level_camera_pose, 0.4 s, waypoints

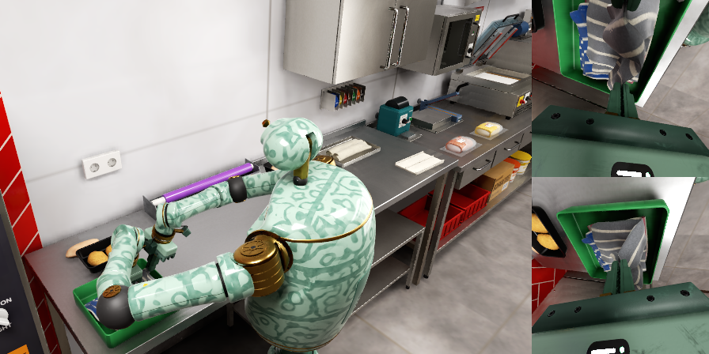R -341 937 1098, -36 93 -1, 73 28 -62, 3. L -407 950 1008, -22 97 11, 69 24 -68, 2. Base. Camera 1105, 1 48 88, 100 -3 0
R415734525464593499573528438003 L398738502478597511569524432002 B500500500

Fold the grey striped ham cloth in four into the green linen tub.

R419734520465594499573527438000 L402738498478597511569524431001
